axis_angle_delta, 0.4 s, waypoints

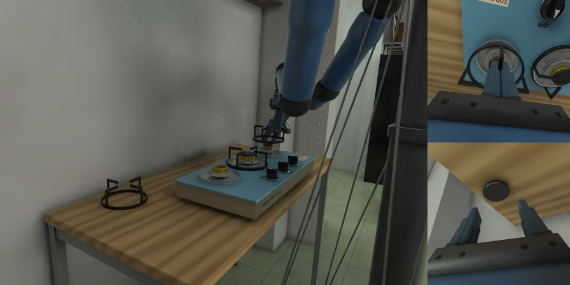R 653 -471 54, 47 -6 -88, 14 99 0, 66. L 402 -168 194, 7 1 -100, -21 98 0, 5. Base. Camera -281 885 394, 69 -69 -22, -70 -71 2

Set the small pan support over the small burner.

right position: 0.0 0.1 -1.4
left position: 0.0 0.1 -3.4; rotation: 0.48 -0.88 0.03 0.2; gripper: 0.0
base: 0.0 0.0 0.0
